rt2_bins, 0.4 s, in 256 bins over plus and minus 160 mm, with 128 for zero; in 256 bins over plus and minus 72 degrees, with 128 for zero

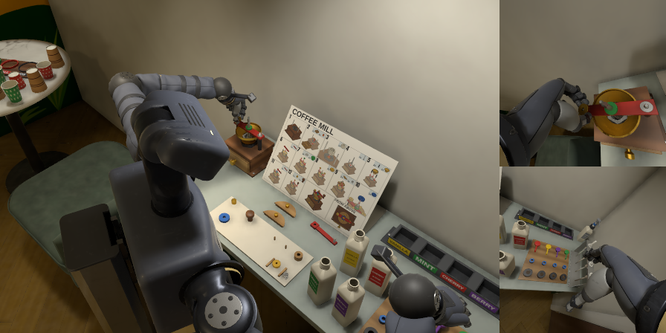R 440 -329 1140, 0 0 -100, 100 0 0, 96, tips 15 -12 123, 21 106 124, 4 106 125, -13 107 122, -28 104 102. L 439 632 967, -1 0 -100, -69 -72 1, 17, tips 17 -31 123, 24 -62 125, 6 -64 125, -10 -40 60, -21 -40 54. Base. Camera -23 -544 1939, 28 66 -70, 91 -41 -1

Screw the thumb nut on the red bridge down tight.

0 128 128 128 128 128 128 0 128 128 128 128 128 128 128 128 128 128 128 128 128 128 128 128 128 128 128 128 75 247 126 135 131 128 124 129 128 124 129 128 128 127 128 127 127 128 128 128
